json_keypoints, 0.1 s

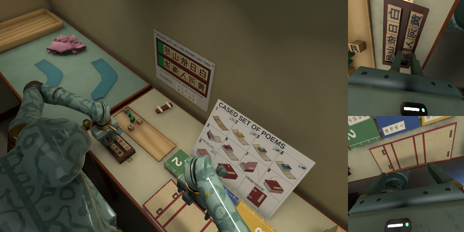R 383 -230 215, -1 0 -100, -1 -100 0, 110. L 358 269 56, -1 0 -100, -100 -2 1, 23. Base. Camera 133 -392 994, 45 46 -77, 72 -69 1
{"right": {"points": [384.9, -230.3, 334.6, 383.8, -165.2, 214.7, 382.6, -295.2, 214.6]}, "left": {"points": [359.1, 269.2, 175.7, 336.6, 268.9, 55.9, 379.4, 269.7, 55.5]}, "base": [0.0, 0.0, 0.000]}

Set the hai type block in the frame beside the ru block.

{"right": {"points": [384.9, -230.4, 334.6, 383.8, -165.2, 214.7, 382.6, -295.2, 214.6]}, "left": {"points": [358.7, 266.2, 168.2, 340.8, 265.9, 48.4, 374.6, 266.6, 48.1]}, "base": [0.0, 0.1, 0.000]}
